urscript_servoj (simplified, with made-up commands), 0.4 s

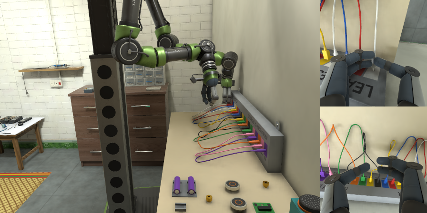R joints -18 -20 112 -40 -99 -83, 332 -212 932, 0 0 -100, -12 99 0, 13, tips 0 -16 130, 12 15 131, -12 15 131. L joints -24 13 68 -22 -90 -75, 476 48 856, -11 -26 -96, 14 95 -27, 0, tips 0 8 125, 12 -7 129, -12 -9 131. Torso joints 801. Base. Camera 88 -1228 1225, 3 96 -27, 100 -4 -5
right: servoj([-0.3167, -0.3415, 1.9604, -0.6937, -1.7284, -1.4517])
right: rq_move(228)
right: set_thumb([0.000, -0.016, 0.130])
right: set_index([0.012, 0.015, 0.131])
right: set_middle([-0.012, 0.015, 0.131])
left: servoj([-0.4191, 0.2192, 1.1798, -0.3920, -1.5770, -1.3027])
left: rq_move(255)
left: set_thumb([0.000, 0.008, 0.125])
left: set_index([0.012, -0.007, 0.129])
left: set_middle([-0.012, -0.009, 0.131])
set_torso([0.801])
set_base([0.000, 0.000, 0.0000])

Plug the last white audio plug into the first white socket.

right: servoj([-0.3153, -0.3391, 1.9580, -0.6935, -1.7284, -1.4534])
right: set_index([0.012, 0.014, 0.131])
right: set_middle([-0.012, 0.014, 0.131])
left: servoj([-0.4161, 0.2346, 1.1585, -0.3939, -1.5703, -1.3027])
left: set_thumb([0.000, -0.008, 0.113])
left: set_index([0.012, 0.010, 0.119])
left: set_middle([-0.012, 0.009, 0.119])
